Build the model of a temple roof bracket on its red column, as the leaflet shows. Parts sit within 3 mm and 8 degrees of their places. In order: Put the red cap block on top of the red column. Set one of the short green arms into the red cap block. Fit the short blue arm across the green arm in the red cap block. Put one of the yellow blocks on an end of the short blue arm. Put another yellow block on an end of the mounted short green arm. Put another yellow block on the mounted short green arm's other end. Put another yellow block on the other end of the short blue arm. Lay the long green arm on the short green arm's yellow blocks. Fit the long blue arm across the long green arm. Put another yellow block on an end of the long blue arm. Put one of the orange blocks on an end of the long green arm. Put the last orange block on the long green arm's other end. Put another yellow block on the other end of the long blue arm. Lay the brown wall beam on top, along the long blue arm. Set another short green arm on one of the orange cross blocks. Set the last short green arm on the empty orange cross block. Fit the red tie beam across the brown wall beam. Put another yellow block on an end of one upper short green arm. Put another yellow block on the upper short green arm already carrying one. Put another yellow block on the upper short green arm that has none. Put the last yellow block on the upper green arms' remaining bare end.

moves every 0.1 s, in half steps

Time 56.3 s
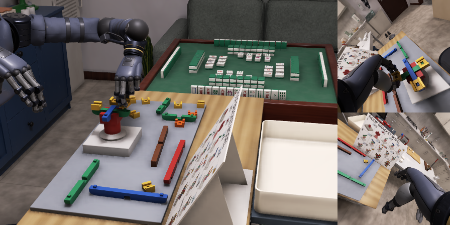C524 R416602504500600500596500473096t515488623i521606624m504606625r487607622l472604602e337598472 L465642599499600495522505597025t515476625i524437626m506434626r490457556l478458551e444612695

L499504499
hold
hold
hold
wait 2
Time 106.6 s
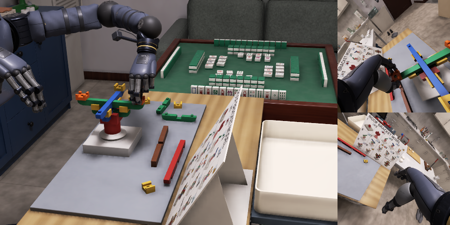C524 R416602504500600500596500473096t515488623i521606624m504606625r487607622l472604602e337598472 L476639595498600495518505598027t515476624i524434625m506432625r490457556l478458551e446596690

hold
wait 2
Lt501494499i499503499m500502499
L501502501t499500500i500501500m500501500
Lt500502500i500499500m500499500
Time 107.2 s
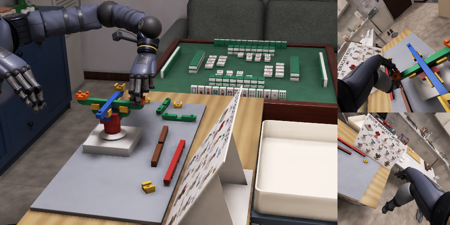C524 R415602504500600500596500473096t515488623i521606624m504606625r487607622l472604602e337598472 L476639596498600495518505598029t514477624i524433626m506432625r490457556l478458551e446596690

L500496500t500503500i500497500m500497500
L499476501t500503500i500496500m500496500
L498456496t500506500i500492500m500494500r500501502l500501501
L504458471500492500500t501504500m500495500r500503503l500502504
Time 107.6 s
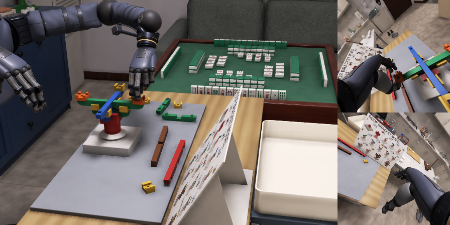C524 R416602504500600500596500473096t515488623i521606624m504606625r487607622l472604602e337598472 L476633595498600495517505598040t514482624i524426626m506426625r490458557l478459552e446594690

L507474442500482500500m500496500r500502506l500501503
L510498420501476499500r500501504l501501506e513480444
L513518409501472499500e514482431
L513530409500472500500r500500502l501501504e512488427
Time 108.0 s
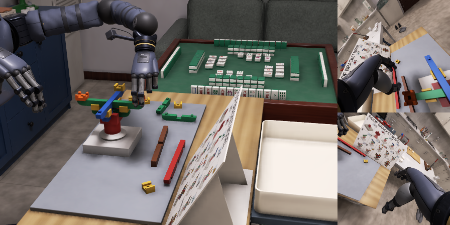C524 R416602504500600500596500473096t515488623i521606624m504606625r487607622l472604602e337598472 L478634577499600496499504600044t515483624i524424626m506424625r490460562l479461558e449590678

L513536412499472499500r500500502
L513542414499474499500r500500502
L511546413499474499500r500500502
L513550414500474497500r500500502
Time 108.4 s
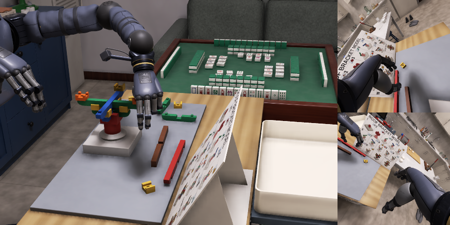C524 R416602504500600500596500473096t515488623i521606624m504606625r487607622l472604602e337598472 L481643558500600495479504598044t515483624i524424626m506424625r490460565l479461560e450591661

L512552416500474497500e493502415
L510556420500474497500r500500501
L511560426500476497500
L509568430500478500500
